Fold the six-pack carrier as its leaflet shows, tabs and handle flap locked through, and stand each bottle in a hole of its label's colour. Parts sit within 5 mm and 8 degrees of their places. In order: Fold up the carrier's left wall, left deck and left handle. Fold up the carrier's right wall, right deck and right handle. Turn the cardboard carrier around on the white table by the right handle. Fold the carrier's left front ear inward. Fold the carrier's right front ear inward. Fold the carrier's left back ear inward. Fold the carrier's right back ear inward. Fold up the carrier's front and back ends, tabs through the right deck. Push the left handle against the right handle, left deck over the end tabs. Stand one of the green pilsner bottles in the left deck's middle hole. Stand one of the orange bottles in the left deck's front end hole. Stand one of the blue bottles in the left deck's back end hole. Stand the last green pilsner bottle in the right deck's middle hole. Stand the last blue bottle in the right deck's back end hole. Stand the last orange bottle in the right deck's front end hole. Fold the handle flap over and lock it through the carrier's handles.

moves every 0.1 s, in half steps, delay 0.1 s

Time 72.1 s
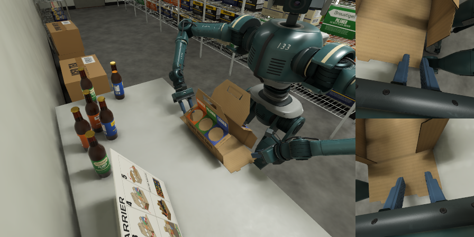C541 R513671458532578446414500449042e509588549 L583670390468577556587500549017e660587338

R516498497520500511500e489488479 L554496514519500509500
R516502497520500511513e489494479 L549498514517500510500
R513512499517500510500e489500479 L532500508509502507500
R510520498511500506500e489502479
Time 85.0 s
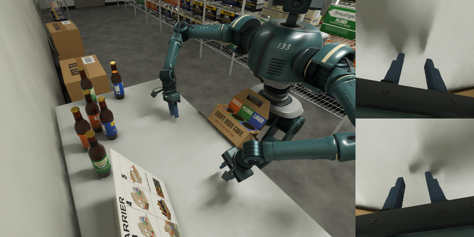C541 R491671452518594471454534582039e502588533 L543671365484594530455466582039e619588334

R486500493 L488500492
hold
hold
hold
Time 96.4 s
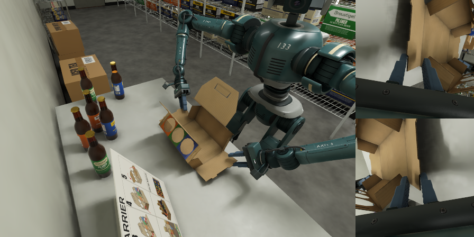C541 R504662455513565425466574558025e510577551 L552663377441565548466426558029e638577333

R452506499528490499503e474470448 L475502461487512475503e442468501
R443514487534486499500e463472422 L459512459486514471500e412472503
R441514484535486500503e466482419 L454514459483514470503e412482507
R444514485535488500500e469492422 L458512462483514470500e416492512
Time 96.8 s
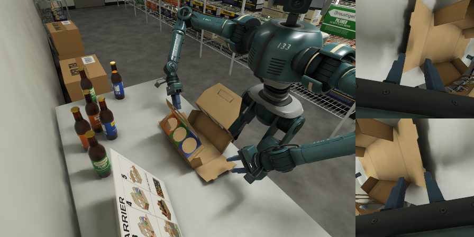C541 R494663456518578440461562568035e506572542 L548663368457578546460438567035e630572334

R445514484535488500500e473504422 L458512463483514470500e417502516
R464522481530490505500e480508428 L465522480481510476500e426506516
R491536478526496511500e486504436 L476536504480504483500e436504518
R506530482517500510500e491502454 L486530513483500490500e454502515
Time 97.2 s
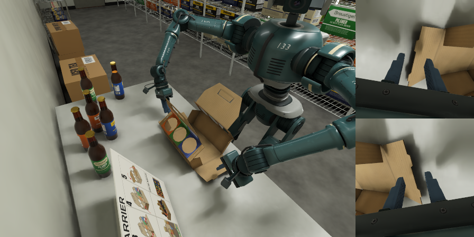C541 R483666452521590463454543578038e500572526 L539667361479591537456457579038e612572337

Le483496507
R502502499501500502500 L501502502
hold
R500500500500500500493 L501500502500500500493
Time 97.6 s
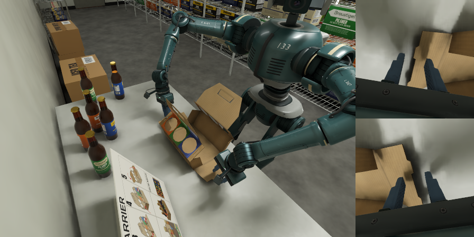C541 R484670450517594470453534581038e499572520 L538671362483594530454466582038e606572339

R505504491503498501500 L500506511497500499500
R513508479505496502492e496508480 L498512527497496497496e489504505
R516502476e497512488 L497506529497496497500e490510502
R512486482503498501496e499506498 L496490521497498499496e504500498
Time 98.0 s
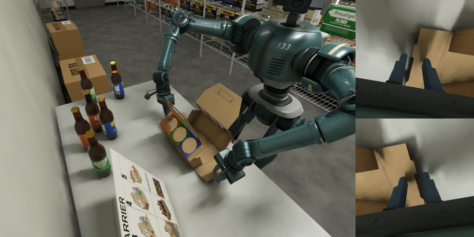C541 R486671447517595473451532581029e499573517 L538672365484595528453467582030e604572339

R509470485e501498508 L494472518e509498496
R511464485500500500494e502498514 L492464517500500500494e509502496
R512464482497500499500e501500513 L491464519502500499500e509504496
R514464477495500498497e500506511 L488464523505500502497e511506495
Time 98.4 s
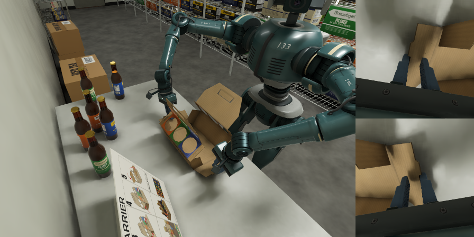C541 R488666444517595474451531581020e499573518 L536667369484595527452469582020e606572339

R515468474491500493500e500512515 L485468526511500506500e513514495
R515474474482500488500 L485474526520500511500e522518491
R511482480481502480500 L488484518527498508500e524526490
R505494491484504472500 L494494507533496501500
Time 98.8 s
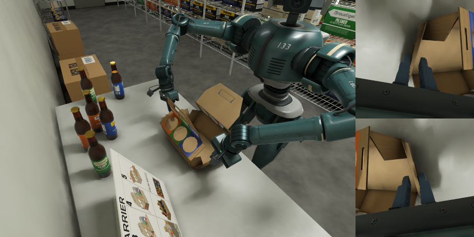C541 R491659438521592466452540578017e499576522 L533660375480592535453460579017e609575337

R501500497488504466500 L498500501535496496500
R500502500489504463500 L499502498536496493500
R499502498489504463500 L499502498536496493500
R497502499490504465503 L499502498534496494500
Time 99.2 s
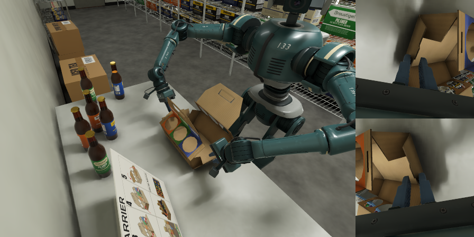C541 R492658437541580456467558575017e499584523 L533659375481580557450442564017e612584336

R499500498492506466500 L499502498534494492500
R499500498494508466504 L499502498535492491505
R499502498494510466500 L498502501535490490500
R499502498494512466503 L498502501532490489505
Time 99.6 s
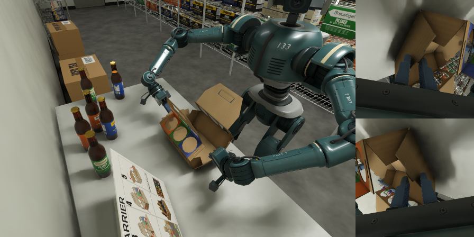C541 R491658437558564449487569572022e500593521 L532660375482563575443431545020e611592337

R499502498496512465500 L496502502532488489500
R498502496497512467503 L497502499532488489503
R498502496497514467500 L497502499532488489500
R497502497497512467513 L497502499532488489513
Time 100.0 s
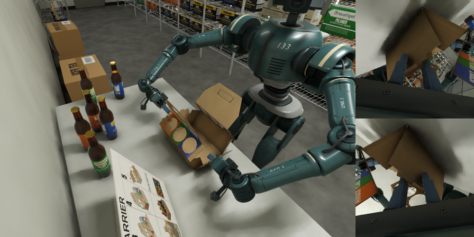C541 R491659437567545442512571569028e501601517 L532660375480545587433429521028e609600339

R495498498496512471500 L495500498527488491500
R495494493496510480519 L490496498519490494519
R492492492495508487500 L488492498514492498500
R492492491496508491520 L490492496511492500520
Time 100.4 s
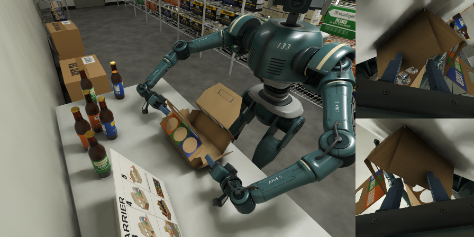C541 R490658436570529434533568565050e502607515 L530660375475528592427431501050e607606341

R493492490497508493500 L488490497509492501500
R492490491495508493520 L488490497507494501520
R492490491494508492500 L488490498509494501500
R492492491497506493520 L490492498509492501520
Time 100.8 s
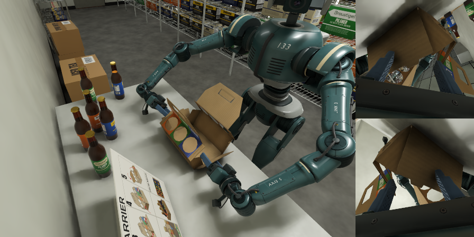C541 R488656434567522429541568560079e503608514 L528658374470522593428431492079e607608342

R492492491497506493500 L490492496509492501500
R492490491497508493500 L487490495508492499500
R493494494498506494500 L490492498506496499500
L497498499503498501500
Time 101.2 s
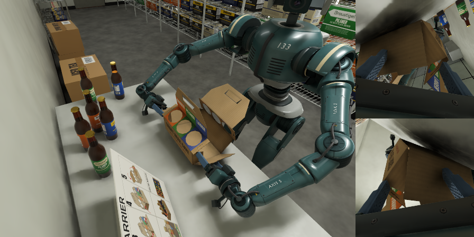C541 R486654432565516426548567556099e503610513 L525656373464516592428433484099e607609342

L500500500
hold
L500500500
hold
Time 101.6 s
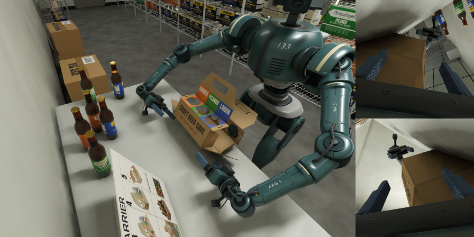C541 R486654432564515425549567555099e503610513 L525655373463514592428432482099e607609343

hold
hold
hold
hold
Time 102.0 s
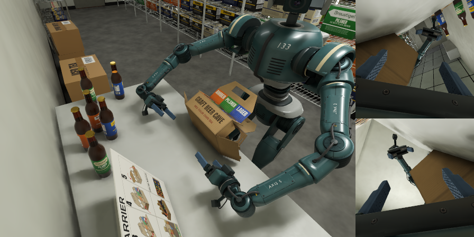C541 R486654432564515425549567555099e503610513 L525655373463514592428432482099e607609343

hold
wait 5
R476492536498500501486 L520492461500500500485
R453486572497500503476 L541486424497500503475
R455486584492504512500 L551486422493498514500
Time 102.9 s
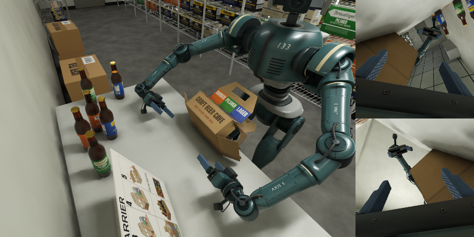C541 R482653437564515425549568555092e503610514 L528654367463515592429432482094e608609342

R474490572485504521484 L551490441488496523482e543486479
R488496559480504526500 L544496462486496528500e549484483
R500498546479506528500e509486561 L538498477483496531500
R509500535480506530500e511484563 L532500489483496531500
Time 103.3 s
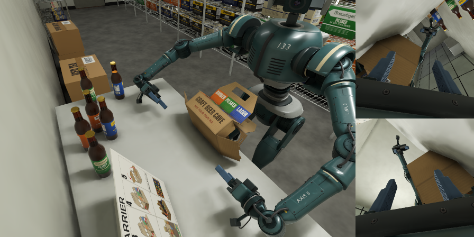C541 R477651452559516421538581545071e504608524 L538652356458516589443419487071e617606338

R510500533480506530496 L532500493483496531496
R509502531480506530500 L530502494483496531500
R509500531480506530500 L529502492480496530500
R511500532483506531500 L530502494480496530500
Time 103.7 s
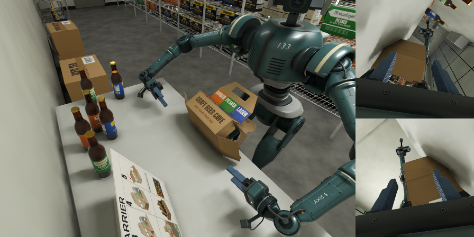C541 R479651459551517416519593530067e507605537 L545653354451516586464407497067e628605336

R511500532483506531496 L530500494480496530496
R511502530483506531500 L530500494479496528500
R511502530485506530500 L528500495479496528500
R512500528485506532500 L527500497479496528500
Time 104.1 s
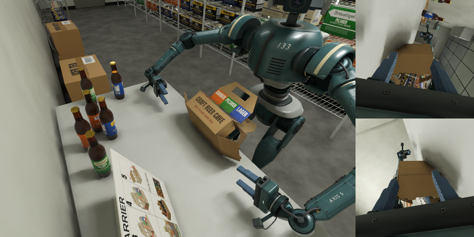C541 R482652466543517411497598517063e512604548 L551653352445517581487402512063e638603336

R515500524485506532496 L524502501479496528496
R517500519485506532500 L522502506479496528500
R520500516488504533500 L520502511477496527500
R524500510488504533500 L517500514476496525500
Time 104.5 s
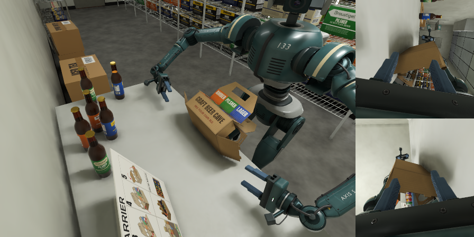C541 R485652471534517408472596508059e518602557 L556653353438517577508404527059e647602336

R527500506488506533496 L514500518476496525496
R529502503490506533500 L511502521476496525500
R530500500491506534500 L509502527476496525500
R532500497491506534500 L507502527474498526500
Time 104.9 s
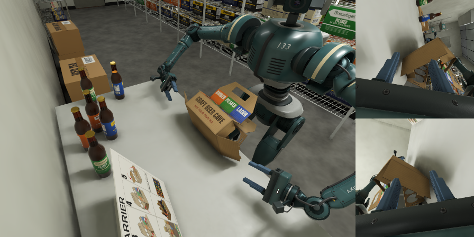C541 R491652472526518405449586502055e523599563 L559653358432517572525414544055e654600337

R532502497491506534496 L507500527473498524496
R531502496493506535500 L508502529473496523500
R532500497493504535500 L508502529473496523500
R533500497493504535500 L508502529473496524500
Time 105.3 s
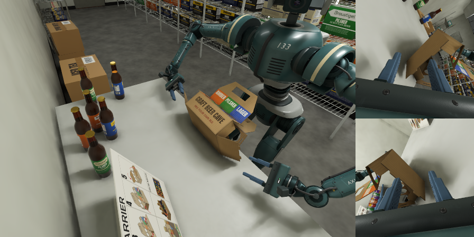C541 R498652471517518403428569500051e527595568 L561653364427518566539431561051e659597339

R533500497493506535496 L508500529473496524496
R532500497495506535500 L508500529473496523500
R532500497495506535500 L508502529472496521500
R532500497496506536500 L507502527472498521500
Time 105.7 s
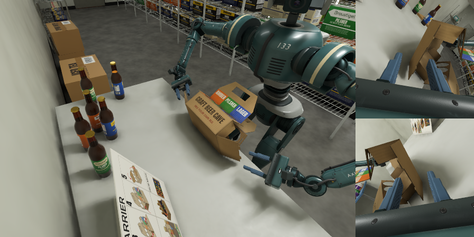C541 R505652471508517402412547501047e530592571 L563653371422517560547453575047e663595340

R529500496497506534500 L508502525474498520500
R519500498498502520500 L507502517484498513500
R506500499499500507497 L502500506493500505497
hold
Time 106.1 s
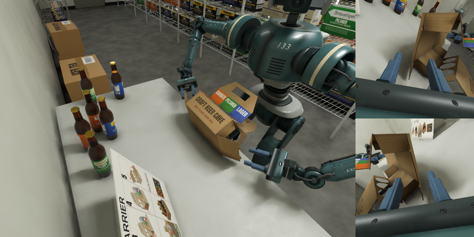C541 R511652470502516401404529503047e532590573 L564653375419516556550471581047e665595341

hold
hold
hold
R501504487500500500496 L487502510502500499496
R499506472500500500490 L475502517502500499490
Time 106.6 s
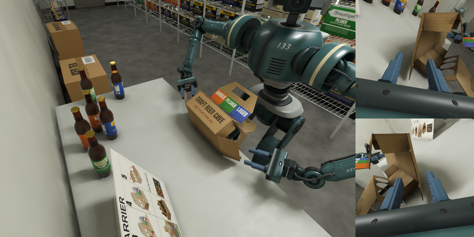C541 R510652470502516401404529503040e532590573 L564653375419516556550471581040e665594341

R499506468 L471502519
R499506468500500500495 L472504521500500500495
R499506468 L472504521e481516495
R499506468500500500495e485518485 L472502521500500500495
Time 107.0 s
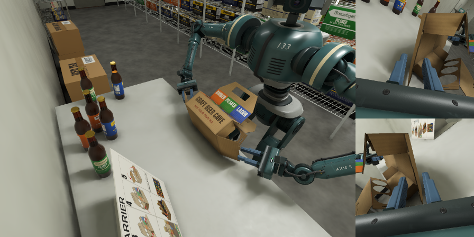C541 R510654463502516401404529503029e530595571 L558654380419515556551471581029e662599340

R500506470 L471502519
R501506471 L475504517
R501506482 L485502511
hold
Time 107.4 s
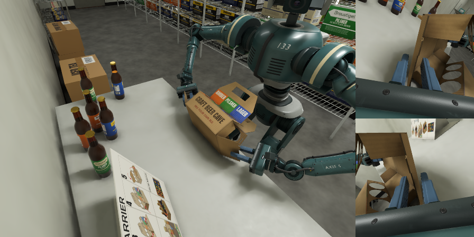C541 R510655456502516401404529503024e527600567 L552654384419516556551471581024e658603339

hold
R500498500500500500476 L500500500500500500476
hold
hold
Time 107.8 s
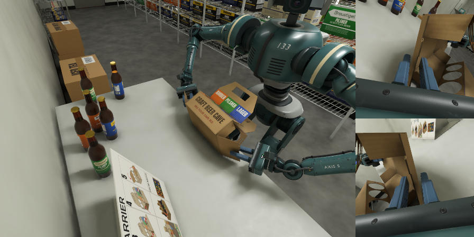C541 R510655456502516401404529503020e527600567 L552654384419516556551471581014e657604340

hold
hold
hold
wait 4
R491498495507500486500 L491498495506498489500
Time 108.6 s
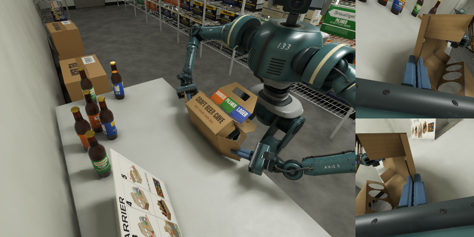C541 R510655456502516401404529503001e527600567 L552654384419516556551471581001e657604340

R482496488513498475500 L483496490512496477500
R479498485515498470500 L479498487514498472500
R479502487515500470500 L481500486516498471500
R479504487516500471500 L481502486517498473500
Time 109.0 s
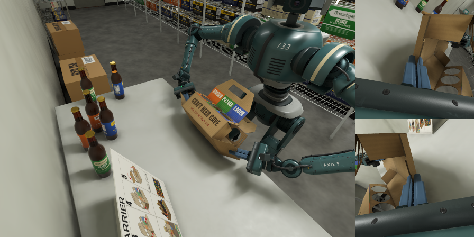C541 R507654454506523403409542505001e525599565 L549654382421523557544458579001e655601338

R479506487518500471500 L481504486517498473500
R479508487517500469500 L481506486517498473500
R479512487517500469500 L483508486519498472500
R481512486518500471500 L483510486517496473500
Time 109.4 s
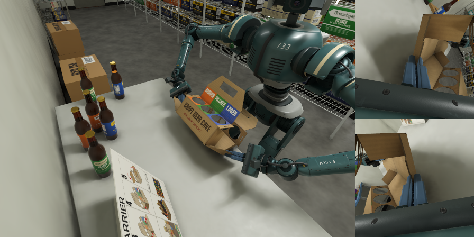C541 R502655451512533406421560511001e520597561 L545656379427534560533440573001e648598336

R483512486520500470500 L483510486517496473500
R484514487520500470500 L486510487515494474500e465484493
R486514488521502472500 L486512488512494473500
R489514489521502474500e471476462 L485512489512494471500
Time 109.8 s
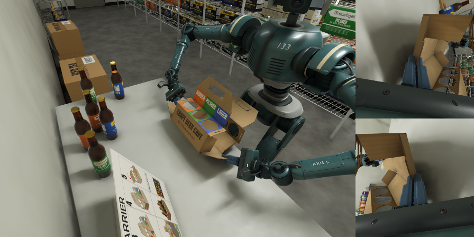C541 R498658448520541411435574519001e513595554 L542659377435542564517426565001e641595334

R489514489524502475500e472478460 L487512490512492471500
R488516488525500476500e473482457 L488514492510492472500
R491516489527500476500e474480454 L489514494507494471500
R493516488527502477500e475476452 L487514495507494471500
